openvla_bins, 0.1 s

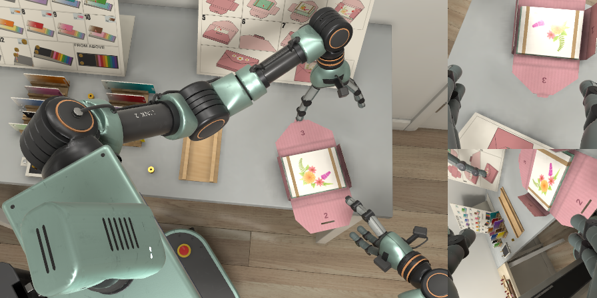R 289 154 1142, -52 -49 70, 31 66 69, 107, tips 0 -63 145, 12 61 147, -12 61 147. L 254 -99 1249, 15 63 76, -96 26 -2, 126, tips 0 75 145, 12 -74 146, -12 -75 147. Base. Camera 1308, 0 -30 -95

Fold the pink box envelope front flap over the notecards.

128 128 130 128 127 126 217 128 128 128 128 128 128 128 128 128 126 133 130 124 130 127 254 128 128 128 128 128 128 128 128 128 128 128 128
